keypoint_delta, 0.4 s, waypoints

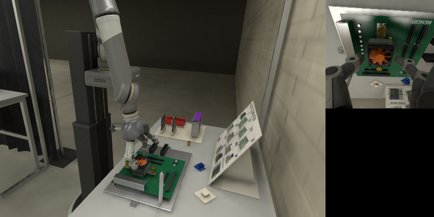R -77 472 689, 19 98 -5, 32 -1 95, 72, tips 0 -49 176, 30 124 157, 0 46 178, -30 124 158. Base. Camera 566, 1 34 94, 100 -3 0

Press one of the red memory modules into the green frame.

R520463532485489414508512557t500461500i500501500m500539499r500500500 B500500500
